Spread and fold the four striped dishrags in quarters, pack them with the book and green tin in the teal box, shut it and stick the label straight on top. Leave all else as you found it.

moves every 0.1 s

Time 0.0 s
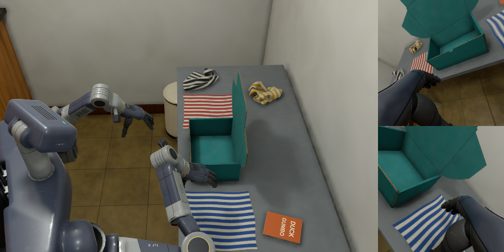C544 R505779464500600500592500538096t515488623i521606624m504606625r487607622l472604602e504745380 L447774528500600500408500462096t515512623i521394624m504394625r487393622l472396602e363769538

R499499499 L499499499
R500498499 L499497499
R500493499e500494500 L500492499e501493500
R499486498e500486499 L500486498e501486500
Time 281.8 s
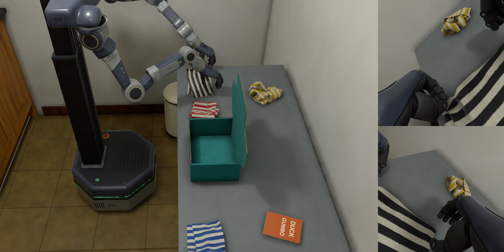C544 R526799637503600501598497518042t515518625i521576626m504576625r487576622l473578610e435773593 L523806687504600500401504512000t516457622i520443625m504443624r488447621l472445609e450733752

R491499496500499500500
R490498496
R489498496500499500500
R489498496
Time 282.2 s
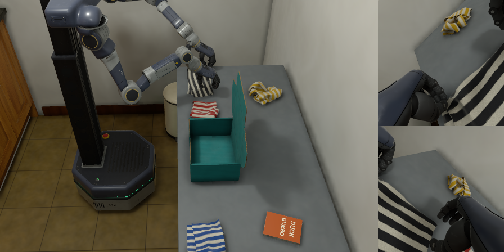C544 R522798635503600501598496520042t515518625i521576626m504576625r487576622l473578610e431774592 L523806687504600500401504512000t516457622i520443625m504443624r488447621l472445609e450733752

R490499496500499500500
R490500496
R491499497500499500500
R491500497
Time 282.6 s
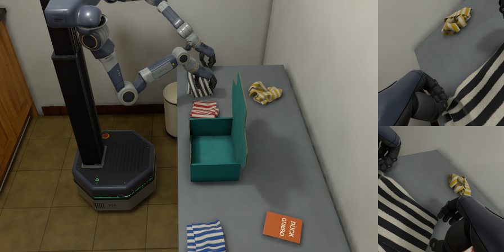C544 R518798634503600501598496521042t515518625i521576626m504576625r487576622l473578610e427776592 L523806687504600500401504512000t516457622i520443625m504443624r488447621l472445609e450733752

R491501497
R492503497500499500500
R492503497
R493503497
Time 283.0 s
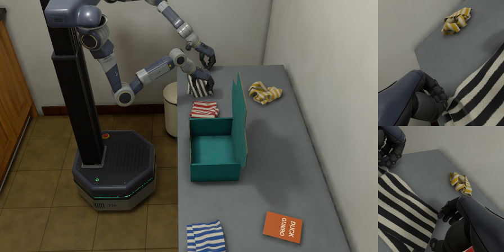C544 R514800633503600501597497522042t515518625i521576626m504576625r487576622l473578610e423777592 L523806687504600500401504512000t516457622i520443625m504443624r488447621l472445609e450733752

R494503497
R495503498
R495503498
R496502499500499500500
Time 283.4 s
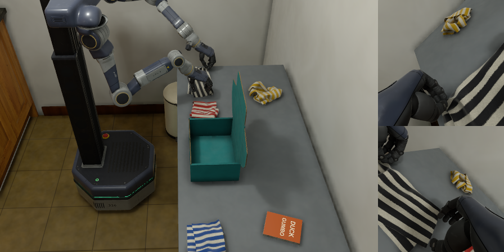C544 R513801632503600501597496522042t515518625i521576626m504576625r487576622l473578610e420778592 L523806687504600500401504512000t516457622i520443625m504443624r488447621l472445609e450733752

R497501499
hold
hold
hold
R499502500
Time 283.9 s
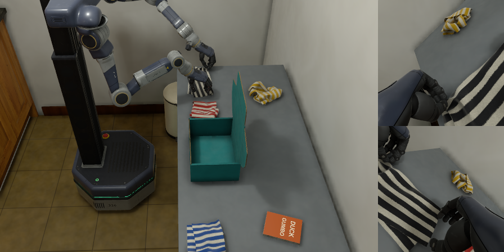C544 R512802632503600501597496523042t515518625i521576626m504576625r487576622l473578610e420778592 L523806687504600500401504512000t516457622i520443625m504443624r488447621l472445609e450733752

R499504501
R499506501
R500507501
R500508501
